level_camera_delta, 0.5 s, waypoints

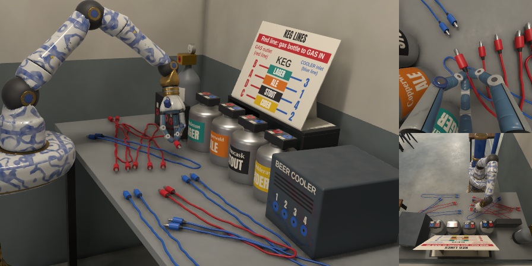R -46 626 1709, 16 92 -37, -77 35 54, 3, tips 0 -6 147, 13 8 148, -7 4 146. Base. Camera 1478, 2 33 94, 100 -6 0

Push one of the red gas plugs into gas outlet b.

R482471537501483502497t500506497i490494495m505498497 B500500500
